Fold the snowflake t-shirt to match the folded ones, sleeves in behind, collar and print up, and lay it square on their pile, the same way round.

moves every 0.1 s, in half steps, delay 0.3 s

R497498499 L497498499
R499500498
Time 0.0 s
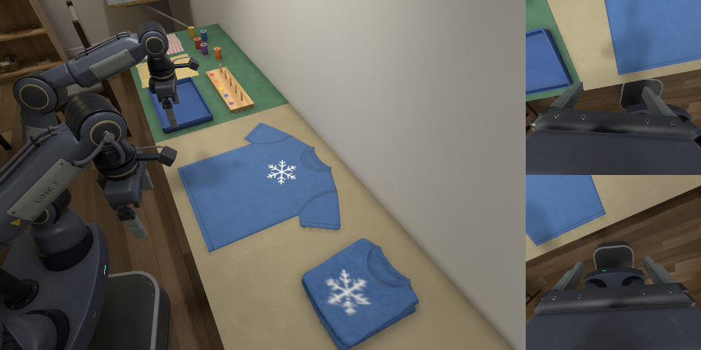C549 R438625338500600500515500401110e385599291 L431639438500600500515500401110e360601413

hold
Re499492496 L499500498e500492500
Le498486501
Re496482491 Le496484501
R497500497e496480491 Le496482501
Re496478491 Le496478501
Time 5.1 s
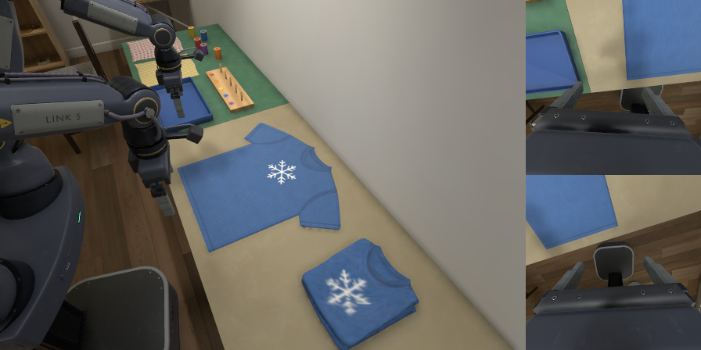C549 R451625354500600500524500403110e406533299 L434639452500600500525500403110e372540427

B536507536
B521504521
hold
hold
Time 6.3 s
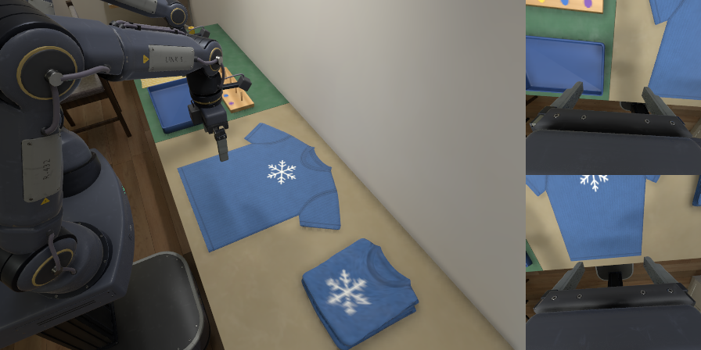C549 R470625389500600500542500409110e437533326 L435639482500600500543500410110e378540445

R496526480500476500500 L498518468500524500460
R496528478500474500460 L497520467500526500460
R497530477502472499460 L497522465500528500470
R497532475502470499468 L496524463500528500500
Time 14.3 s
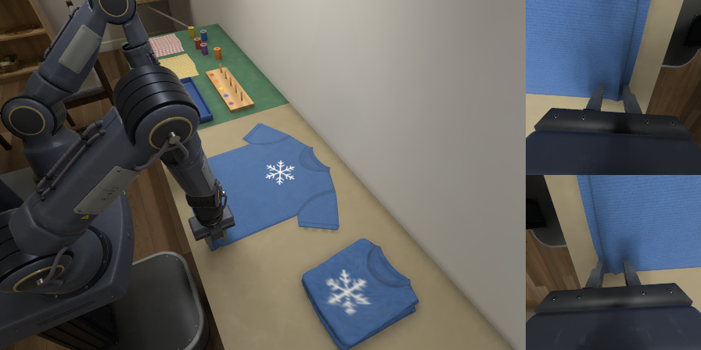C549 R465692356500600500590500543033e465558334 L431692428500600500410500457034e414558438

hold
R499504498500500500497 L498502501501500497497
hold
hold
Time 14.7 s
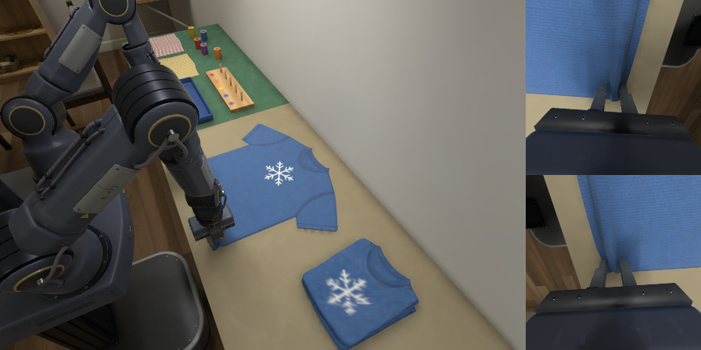C549 R465692356500600500590500543023e464558335 L431692428500600500410500457024e414558439

hold
hold
R499502498500500500492 L500504500500500500492
hold
R498504501 L500502500
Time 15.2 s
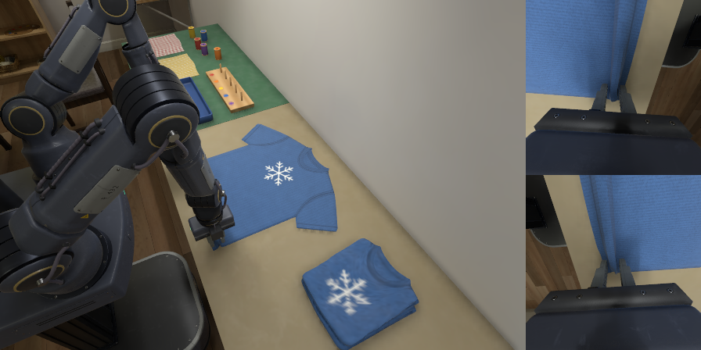C549 R465692356500600500590500543021e464558334 L431692428501600500410501457021e414557438

hold
hold
hold
R500504500500500500493 L500502500500500500493
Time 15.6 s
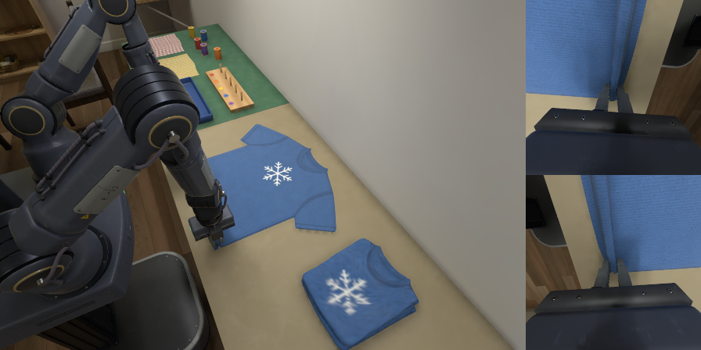C549 R465692356500600500590500543013e464558334 L431692428500600500410500457014e414557439

R500504500500500500493 L500502500500500500493
R499502498502500499493 L500504500500500500493
hold
R499504498
L497502499
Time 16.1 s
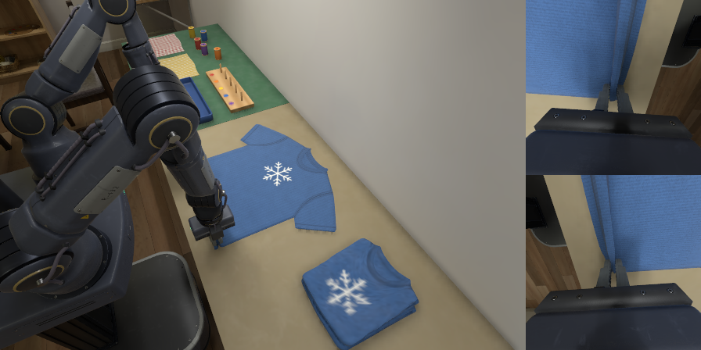C549 R465692356500600500590500543005e465558334 L431692428500600500410500457010e414558439

hold
hold
hold
L497504499
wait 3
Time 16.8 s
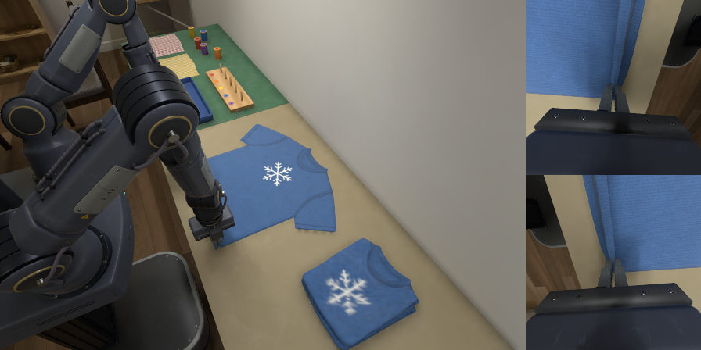C549 R465692356500600500590500543005e464558334 L431692428500600500410500457005e414558439

hold
hold
hold
L497502499
hold
hold
L498504501
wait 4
L497502499
hold
hold
L499504498
hold
hold
hold
L498502501
hold
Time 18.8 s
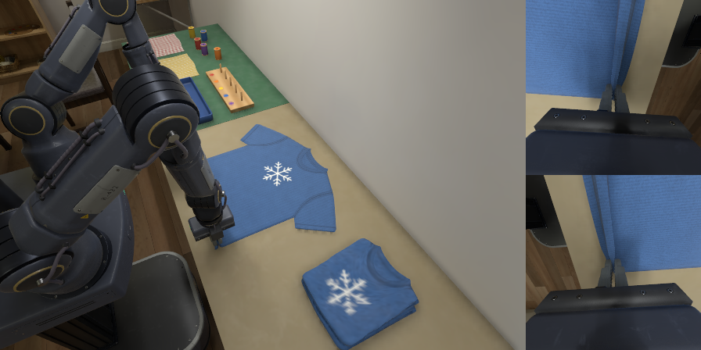C549 R465692356500600500590500543005e464558334 L431692428500600500410500457005e414558439

L497504499
hold
hold
hold
hold
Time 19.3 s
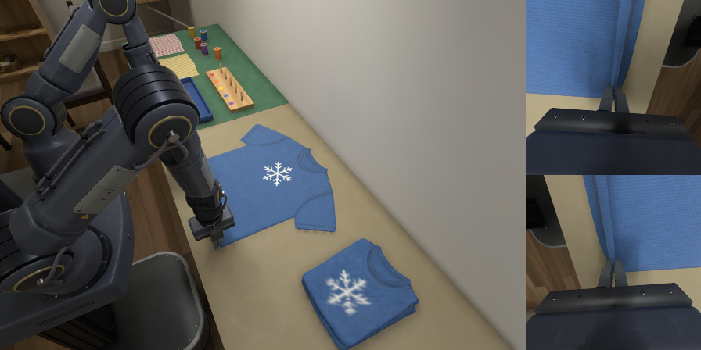C549 R465692356500600500590500543005e464558334 L431692428500600500410500457005e414558439

hold
hold
L499502498
hold
hold
L497504499
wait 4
L498502501
hold
hold
L499504498
hold
hold
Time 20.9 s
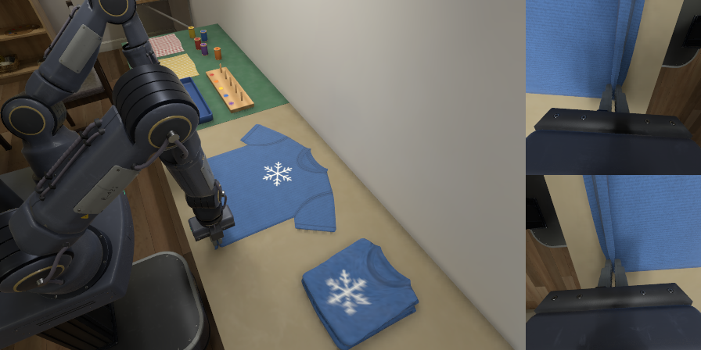C549 R465692356500600500590500543005e464558334 L431692428500600500410500457005e414558439

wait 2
R500490500 L499488498
R500474500 L500474500
R500462500 L500462500
R500456500498500501500 L499456498
R501452502 L499452498
R503448501 L500448500
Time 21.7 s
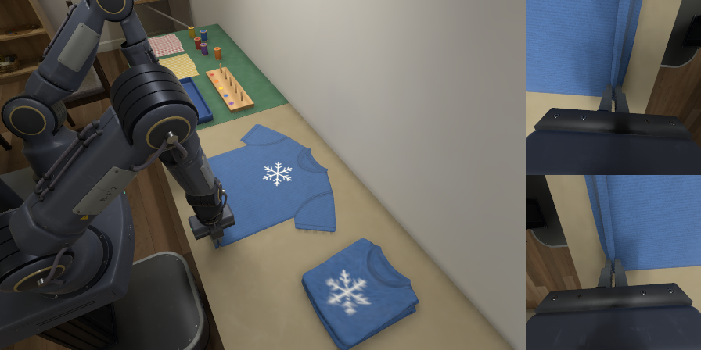C549 R466690356500600500590500543005e464556332 L432689428500600500410500457005e411556440

R503442501 L501442502500498500500
R503442501 L503440501
R505440502 L504440500
R505436502 L505436502
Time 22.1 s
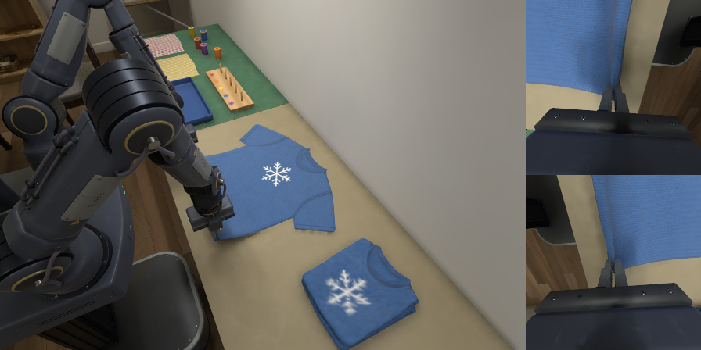C549 R466679356500600499590500543005e461550323 L432679428500600500409500458005e402549442

R505436502 L505436502
R505436502 L505436502
R506438504 L505438502
R505440502 L505440502
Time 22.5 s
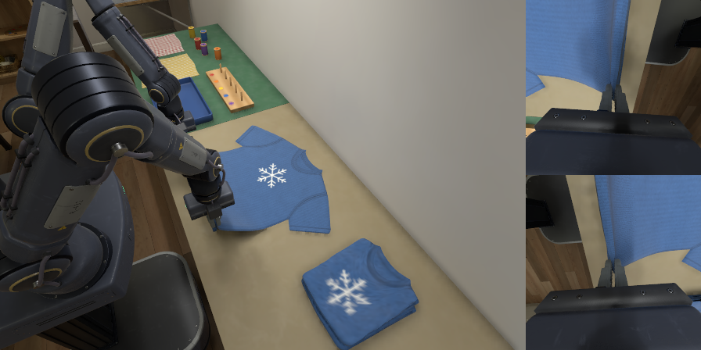C549 R467668357500600500590500543005e456544314 L433668428500600500410500457005e391543442

R506442504 L505442502
R505444502 L506444504
R505452502 L505450502
R507456501 L507456501
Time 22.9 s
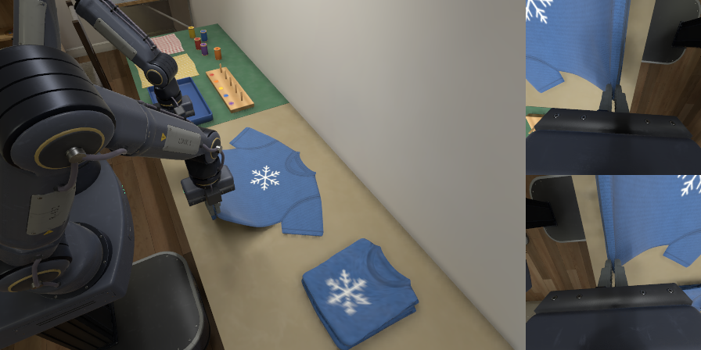C549 R469653358500600499590500543005e449539307 L434653429500600500410500457005e381538440

R505458502 L505460502
R503466501 L505466502
R501478502 L501478502
hold
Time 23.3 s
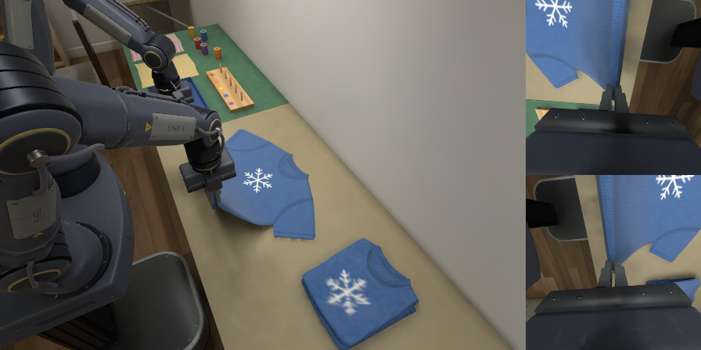C549 R470643358500600500590500543005e444536303 L436642430500600500410500457005e375535438

hold
L499500498
hold
hold
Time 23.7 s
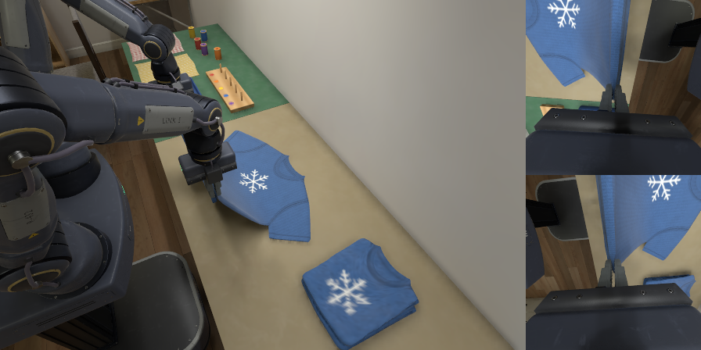C549 R471638359500600499590500543005e442535301 L437638430500600500410500457005e373534437

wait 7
R499486496 L497484499
R499472496 L499470498
R499460496 L499462496
R499458496 L496460495
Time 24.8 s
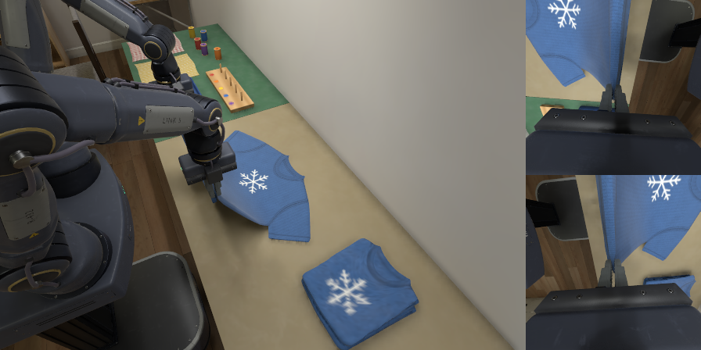C549 R471638359500600499590501543005e443535301 L437638430500600500410500457005e373534438

R496456495 L496454495
R496452495 L496452495
R495450493 L493450494
R493446494 L493446494
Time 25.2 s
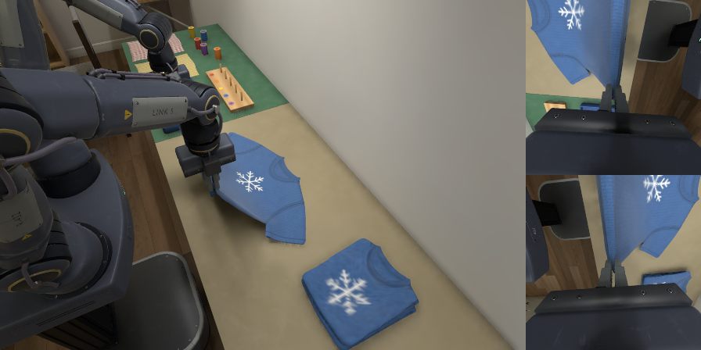C549 R471631358500600499590500543005e439533299 L437631430500600500410500457005e369532436

R491444493 L493444492
R490442491 L493442492
R489442489 L490442491
R489442489 L490440491
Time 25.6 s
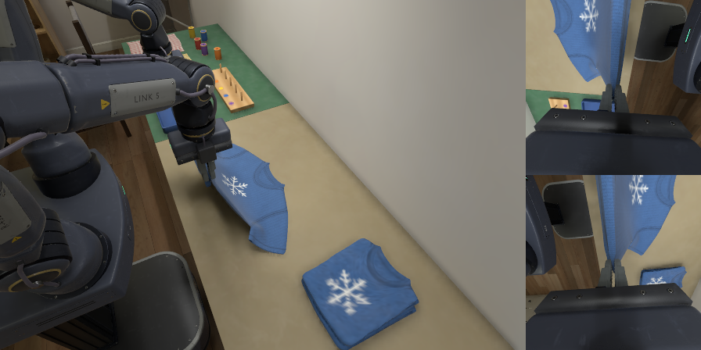C549 R470619357500600500590500543005e434531295 L436619429500600500410500457005e364531433

R487440490 L487440490
R487442490 L487442490
R487442488502500499500 L487442488
R486444486 L486444486
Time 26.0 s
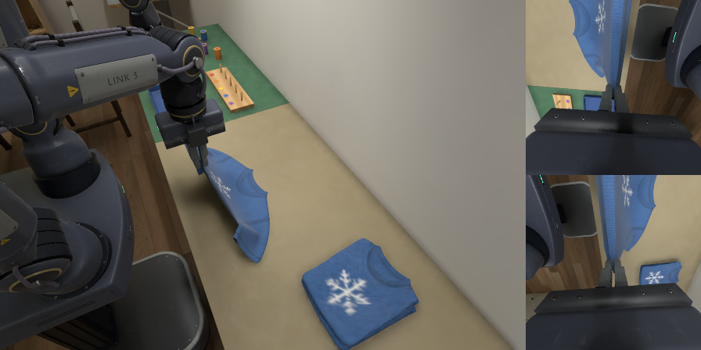C549 R468607355500600500590500543005e428530291 L434606427501600500410500457005e358530431

R483444485 L483446485
R480446487 L480446487
R477450485 L477450485
R476452484 L476452484
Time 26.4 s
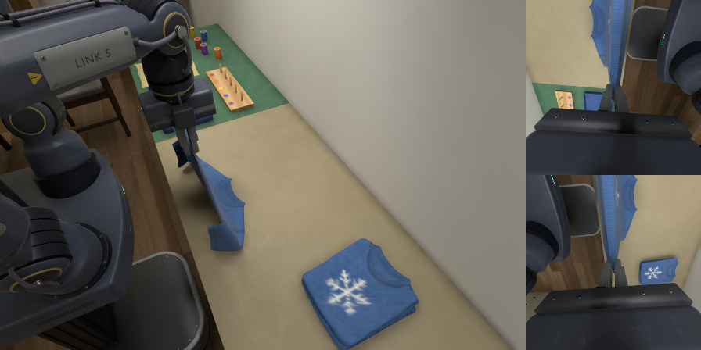C549 R466595353500600501590499543005e423529288 L432595424500600500410500457005e354529429

R476456484 L476456484
R476458484 L476458484
R477462485 L476462484
R477466485 L477466485
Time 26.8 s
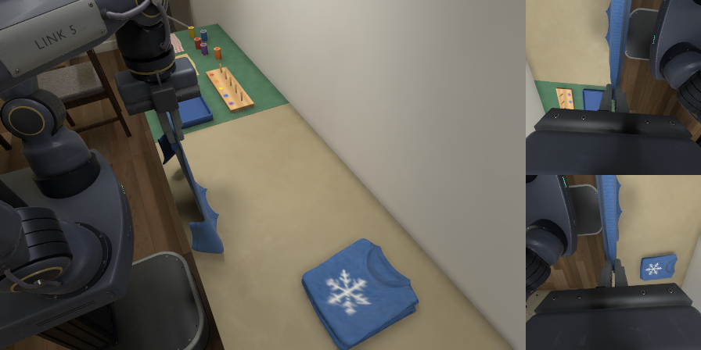C549 R462586350500600501590500543005e418529285 L428585422500600500410500457005e349529427

R478470487 L480470487
R480474488 L482474488
R489484494 L488484492
R495494498
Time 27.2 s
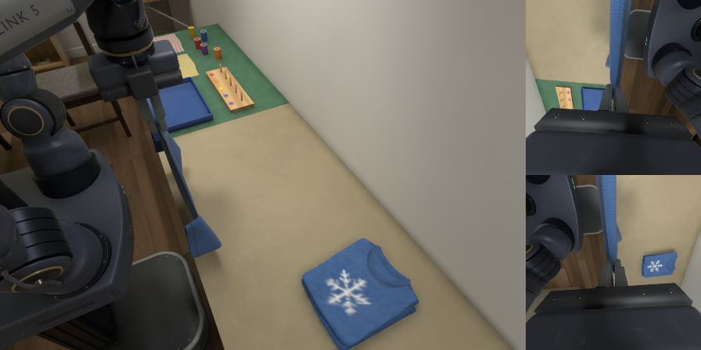C549 R457577346500600500590500543005e414529282 L423576418500600500410500457005e346529426

hold
hold
hold
hold
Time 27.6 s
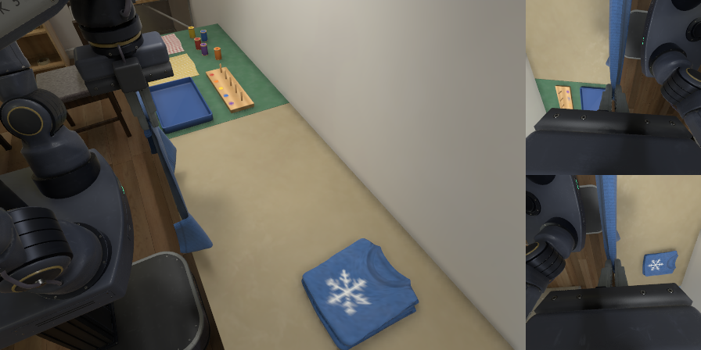C549 R455574345500600500590500543005e412529281 L421574417500600500410500457005e344529425

hold
hold
hold
hold
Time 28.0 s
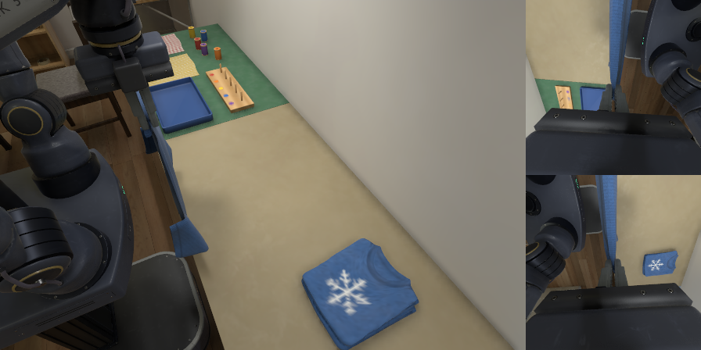C549 R455574345500600500590500543005e412529281 L421574417500600500410500457005e344529425

hold
hold
hold
hold
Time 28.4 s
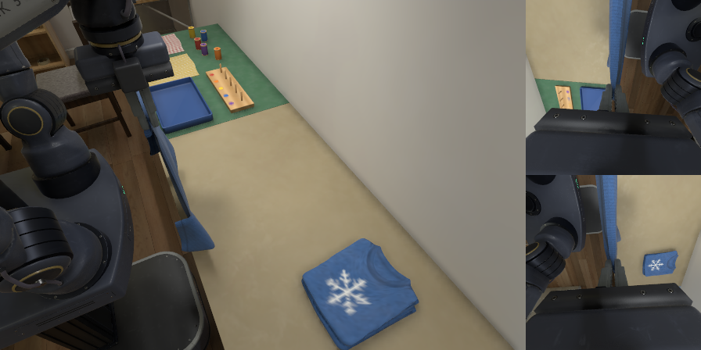C549 R455574345500600500590500543005e412529281 L421574417500600500410500457005e344529425

hold
hold
hold
hold
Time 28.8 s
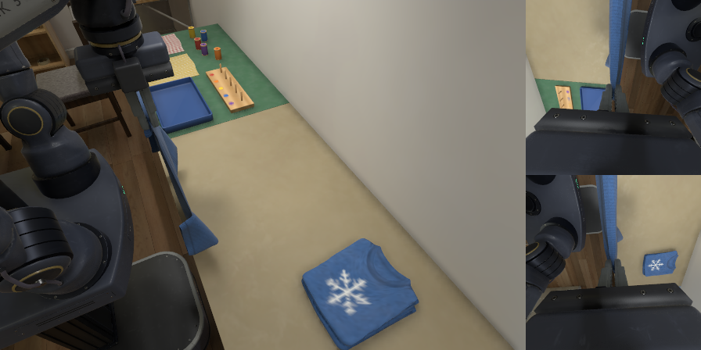C549 R455574345500600500590500543005e412529281 L421574417500600500410500457005e344529425

hold
hold
hold
hold
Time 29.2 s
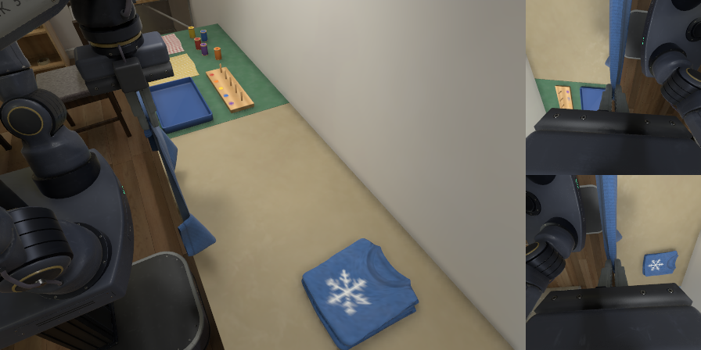C549 R455574345500600500590500543005e412529281 L421574417500600500410500457005e344529425

hold
hold
hold
hold
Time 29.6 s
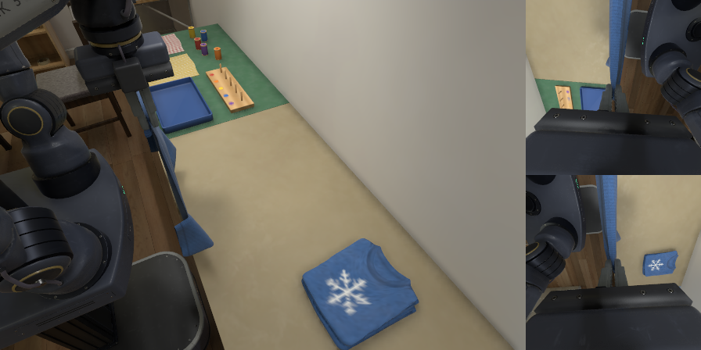C549 R455574345500600500590500543005e412529281 L421574417500600500410500457005e344529425

hold
hold
hold
R486504493 L485504495
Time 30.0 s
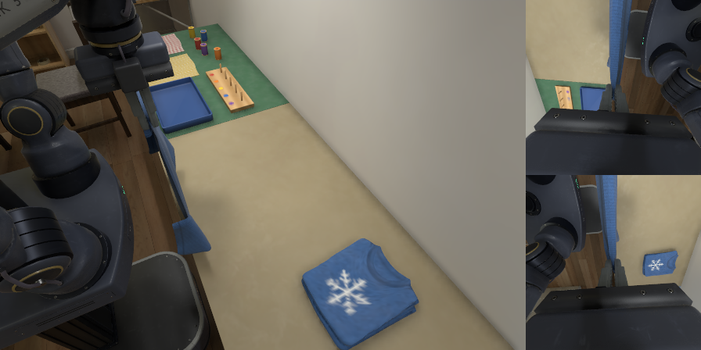C549 R455574345500600500590500543005e412529281 L421574417500600500410500457005e344529425

R475510486 L474510489
R468512485 L468512485502502499500
R471514486 L471514486
R476516488497500499500 L475518491
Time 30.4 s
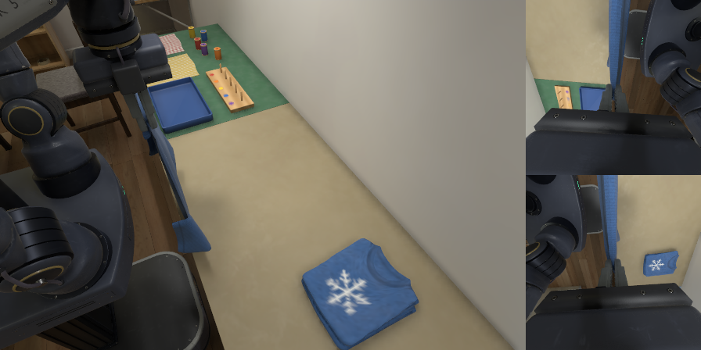C549 R453575345500600500590500543005e411529281 L419575416500600500410500457005e343529425

R481520490 L480520493
R486524493 L487524494
R494528496 L492528497499500503500
R502534499 L500534500
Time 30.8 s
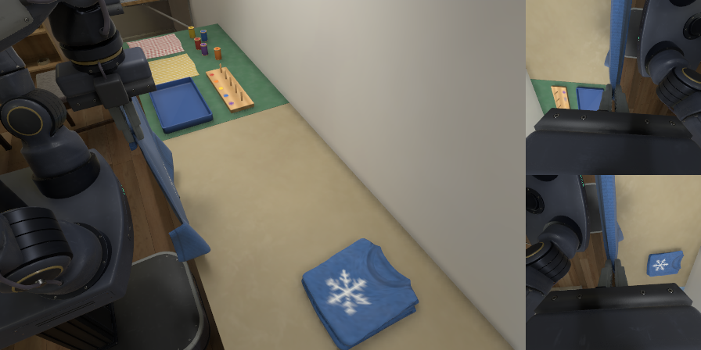C549 R448578342500600500590500543005e406530277 L414578414500600501409501458005e337530423

R508538503 L508538503500500500500
R516534507 L516534507
R520528507 L519528510
R526522511 L527522513
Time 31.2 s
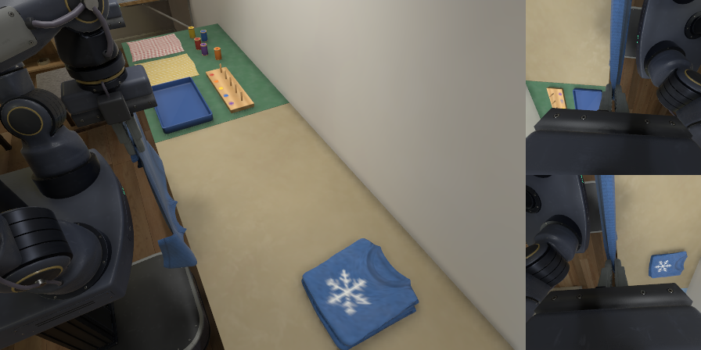C549 R447585341501600499590500543005e405530276 L413585413499600500409500458005e336530422

R532518515 L532518515
R540514519 L540514519
R547512520 L545514521
R547514520 L547514520
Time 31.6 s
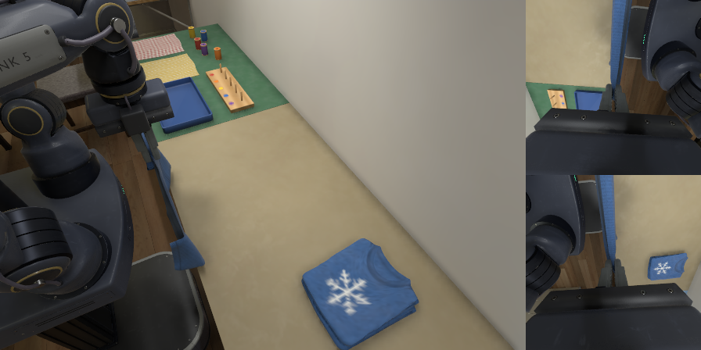C549 R451590343500600499590500543005e408529279 L417590415500600500409500457005e340529424

R545516521 L547516520
R542520518 L542518520
R542522518 L540522519
R536526516 L536526516
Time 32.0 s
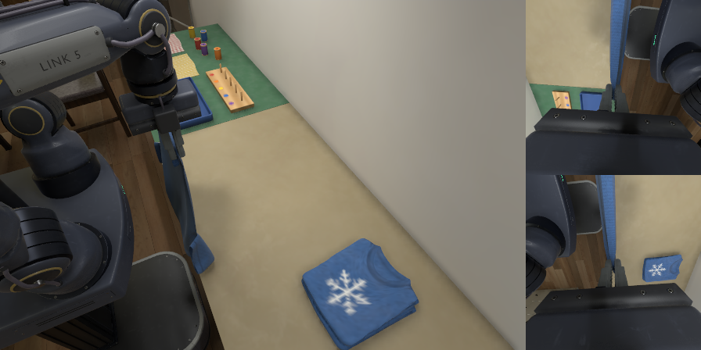C549 R462594348500600499590500543005e416529284 L428594420499600500409500458005e349529427

R536528516 L536528516
R536530516 L535530516
R536532516 L535532518
R536534516 L535534516
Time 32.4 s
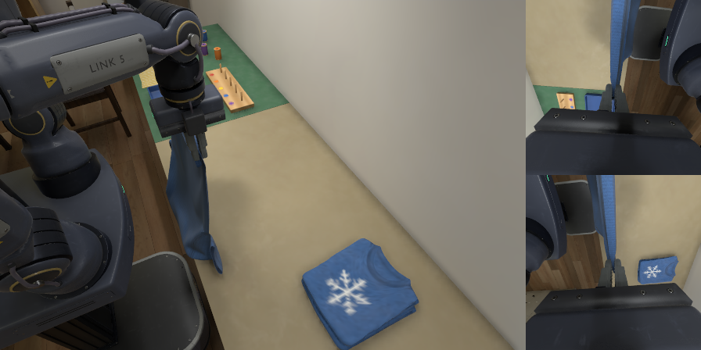C549 R471600352500600499590500543005e424529289 L437600424499600500409500458005e358529430

R535534516 L534534515
R534534515 L535534516
R534536515 L535536516
R534534515 L534534515
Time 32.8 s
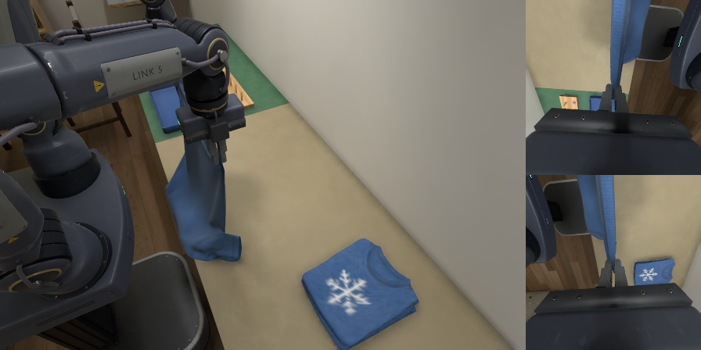C549 R478606356500600499590500543005e432531294 L444606428499600500409500458005e367531433

R534534515 L534534515
R534532515 L534534515
R532532515 L532532515
R531532513 L529530514
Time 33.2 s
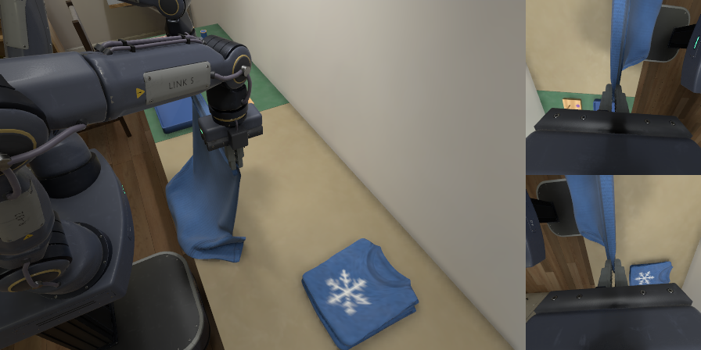C549 R486614359500600499590500543005e440533299 L451614431500600500409500458005e376534436

R531532513 L529530514
R530530512 L529530514
R529528512 L529530514
R527528513 L529530512
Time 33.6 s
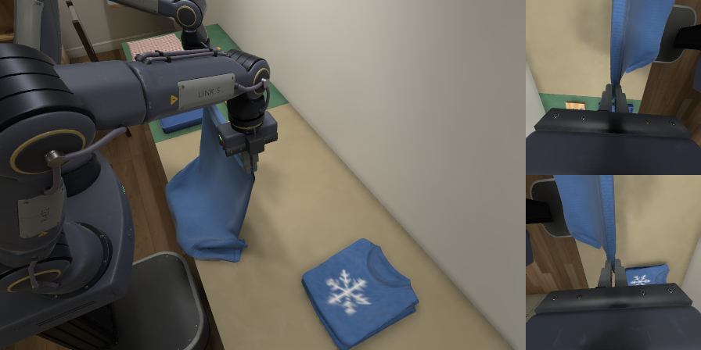C549 R494622363500600499590500543005e447537304 L459622435500600500409500458005e384537438

R527528513 L526528511
R526528511 L526526511
R525528509 L526526511
R523526510 L523526510
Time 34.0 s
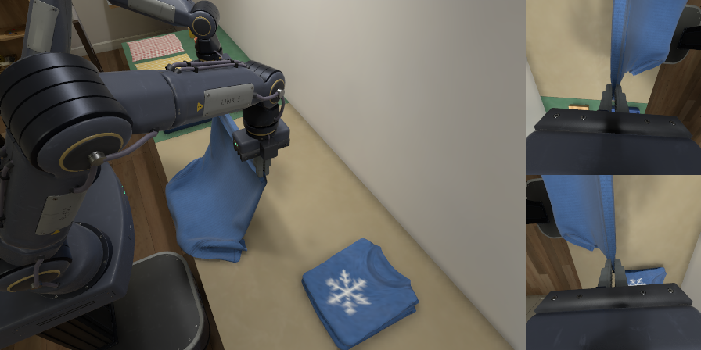C549 R500628366500600499590500543005e453541309 L466629438500600500409500458005e392542440

R523524510 L522526511
R521522509 L519524510
R520522507500502500500 L519522510
R518522508 L519520510
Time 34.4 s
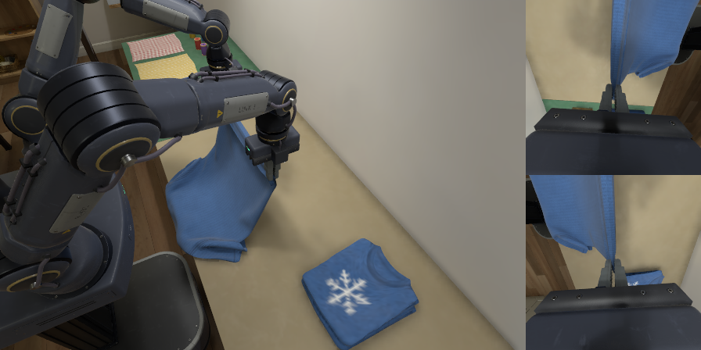C549 R506634369500600499590500543005e458546313 L472635441500600500409500457005e398546441

R516520507 L518518508
R516518507 L516518507
R513516506 L513516506
R508508503 L509510505
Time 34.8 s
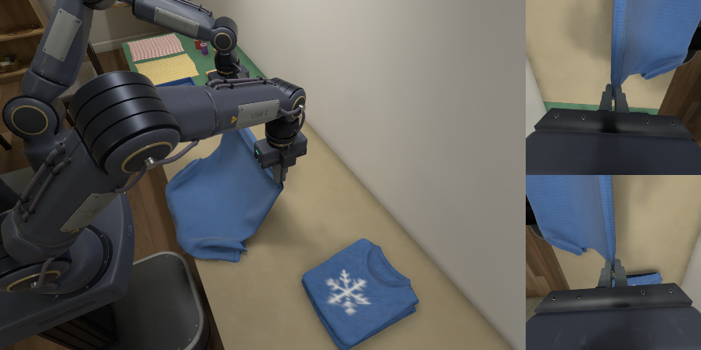C549 R511639371500600499591500542005e462550316 L476639443500600500409500458005e403550442

R501502502
L497498499
hold
hold
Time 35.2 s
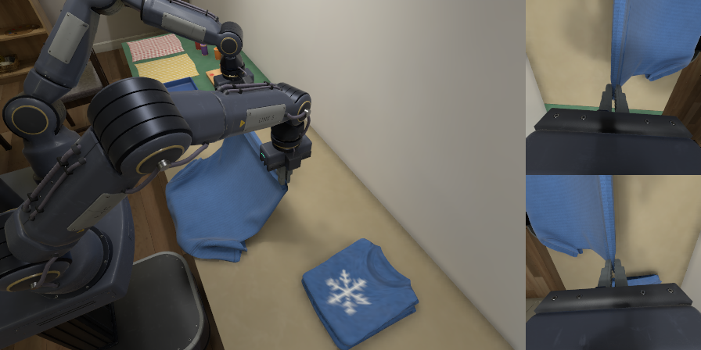C549 R513642372500600499591500542005e465553318 L479643445500600500409500458005e406553443

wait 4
R497498497 L495498498 B501500500
R494498496 L492498497 B503500500
R490498496 L490498496 B505500500
R487500494 L489500494 B506500500
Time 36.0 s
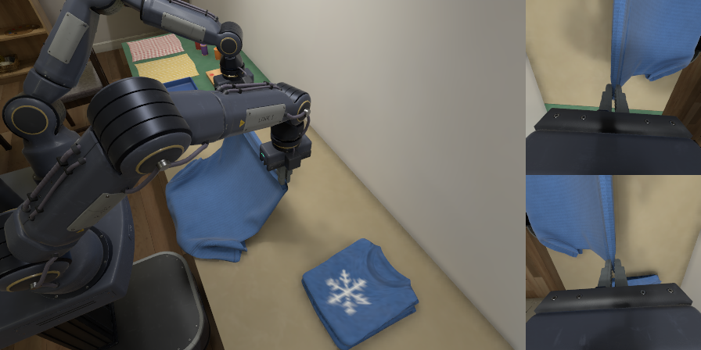C549 R513642372500600499591500542005e465553318 L479642444500600500409500458005e406553443

R484498491 L484498493 B507500500
R481498490 L482498492 B509500501
R481498490 L481498490 B510500501
R478498489 L478500489 B512500500
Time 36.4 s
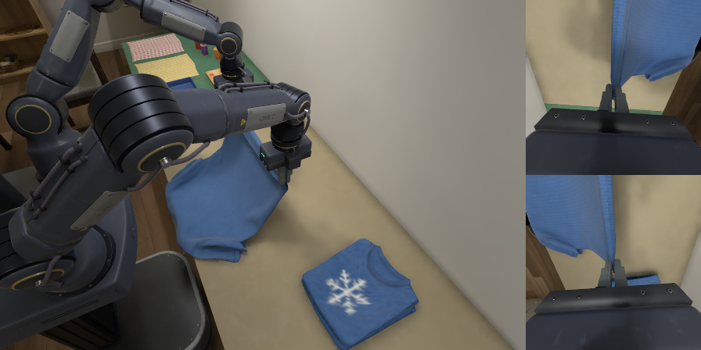C549 R513642372500600499591500542005e465552318 L479642444500600500409500457005e407552444

R476498488 L476498488 B513500500
R473498487 L474498489 B514500500
R471498486 L471498488 B514500501
R471498486 L471498486 B515500501
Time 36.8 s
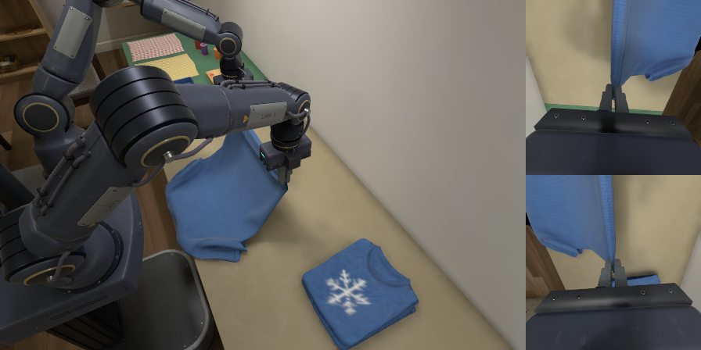C549 R513642372500600499591500542005e467550318 L479642444500600500409500457005e408550445

R471500486 L471498486 B516500501
R470498484 L468498485 B517500500
R470498484 L471498486 B517500500
R467498483 L468498485 B517501500
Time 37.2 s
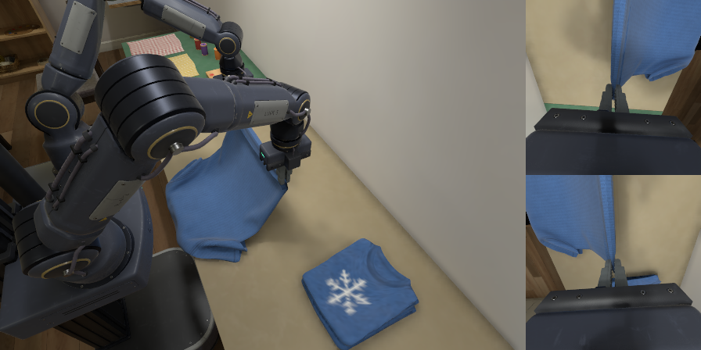C549 R513642372500600499591500543005e470546318 L478642444500600501410500457005e409547447

R466498485 L467498483 B517501501
R469498487 L469500487 B516500501
R468498485 L468498485 B517500501
R470500484 L470498484 B516500500
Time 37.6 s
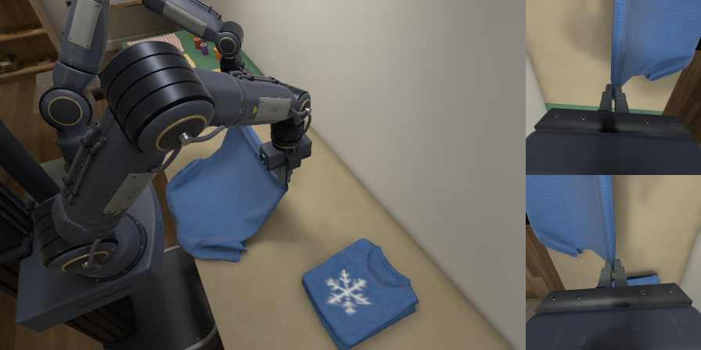C549 R513642372500600499591500543005e473543318 L479642445500600501410500457005e411544450

R471500486 L471498486 B516500500
R471498486 L471498486 B515500500
R473498487 L473498487500502500500 B515500501
R475498486 L474498489 B513500501
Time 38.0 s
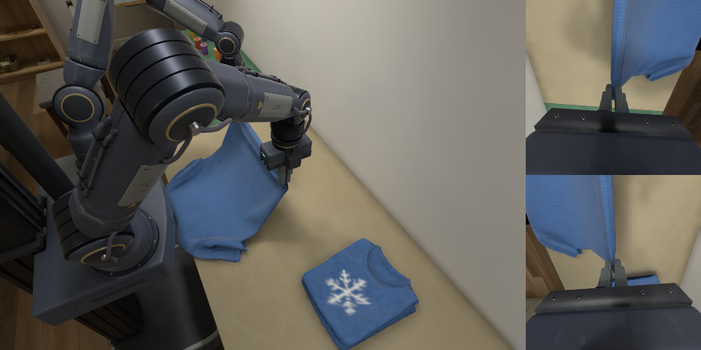C549 R513643372500600499590500543005e476541319 L479643445500600500410500457005e413541452

R478498487 L477498490 B512500500
R476498488 L478498489 B511500500
R482498492 L484498491 B510500500
R484498493 L484500491 B509500501
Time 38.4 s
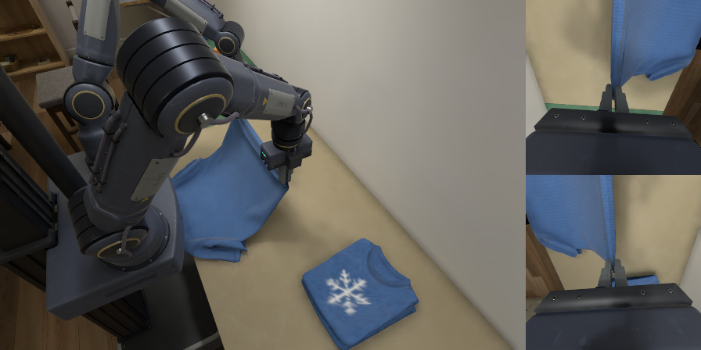C549 R513642372500600499590500543005e478538319 L479642445500600501409500457005e415539454

R486498493 L484500493 B507500500
R487498494 L487498494 B506500500
R491498495 L491498495 B504500500
R494500496 L495498498
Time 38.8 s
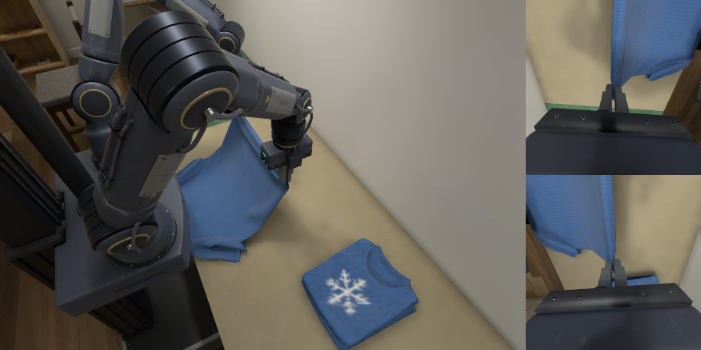C549 R514642373500600499590500543005e480537319 L479642445500600500410500457005e416538455

hold
hold
hold
hold
